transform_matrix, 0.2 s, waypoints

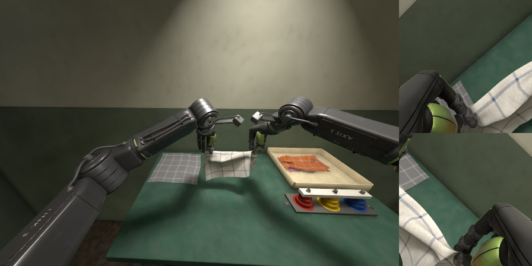R 583 -199 1006, -1 7 -100, 97 23 1, 0, tips 15 34 123, 21 48 125, 7 51 125, -13 47 122, -28 49 109. L 580 -24 997, 0 -2 -100, -99 11 0, 0, tips 10 -54 116, 20 -37 120, 4 -61 125, -13 -47 121, -28 -48 109. Base. Camera 115 2 1306, 90 4 -44, 4 -100 0
right matrix: -0.228 0.974 -0.008 0.583 0.971 0.228 0.065 -0.199 0.065 0.007 -0.998 1.006; gripper: 0.000; thumb: 0.015 0.034 0.123; index: 0.021 0.048 0.125; middle: 0.007 0.051 0.125; ring: -0.013 0.047 0.122; little: -0.028 0.049 0.109
left matrix: -0.106 -0.994 -0.004 0.580 -0.994 0.106 -0.017 -0.024 0.017 0.002 -1.000 0.997; gripper: 0.000; thumb: 0.010 -0.054 0.116; index: 0.020 -0.037 0.120; middle: 0.004 -0.061 0.125; ring: -0.013 -0.047 0.121; little: -0.028 -0.048 0.109
base: 0.000 0.000 0.000

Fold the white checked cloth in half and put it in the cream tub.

right thumb: 0.020 0.071 0.105; index: 0.018 0.026 0.113; middle: 0.005 0.040 0.119
left matrix: -0.104 -0.995 -0.004 0.580 -0.994 0.104 -0.019 -0.024 0.019 0.002 -1.000 0.998; thumb: 0.018 -0.069 0.107; index: 0.018 -0.027 0.114; middle: 0.005 -0.052 0.121; little: -0.027 -0.048 0.109
